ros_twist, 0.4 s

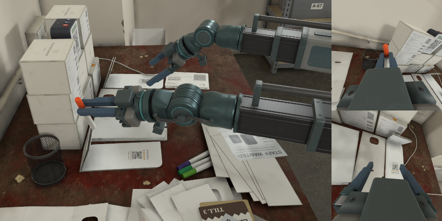R 670 -460 82, 66 -32 -68, -13 -94 32, 80. L 828 -111 188, 91 -35 -23, -23 -88 42, 13. Camera 689 524 621, -5 -82 -58, -100 6 0

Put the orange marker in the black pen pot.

right_twist: {linear: {x: 0.000, y: 0.000, z: 0.000}, angular: {x: 0.00, y: 0.00, z: 0.00}}
right_gripper: {position: 0.080}
left_twist: {linear: {x: 0.141, y: 0.057, z: 0.047}, angular: {x: 0.73, y: -0.46, z: -0.01}}
left_gripper: {position: 0.000}
